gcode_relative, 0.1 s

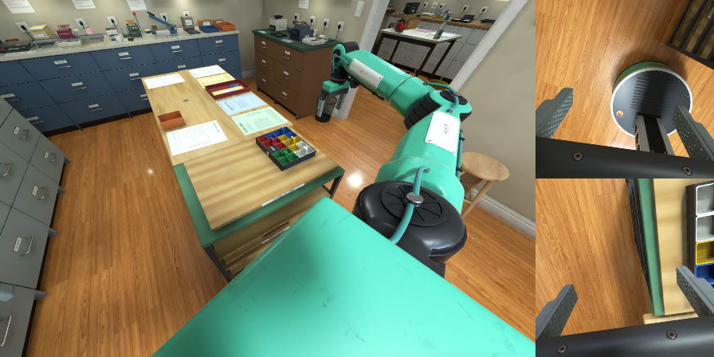R 477 -770 176, 1 0 -100, 20 98 1, 110. L 419 263 254, 0 0 -100, 0 -100 0, 110. Camera 111 -55 567, 48 -45 -75, -68 -73 0

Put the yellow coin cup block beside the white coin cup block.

M2
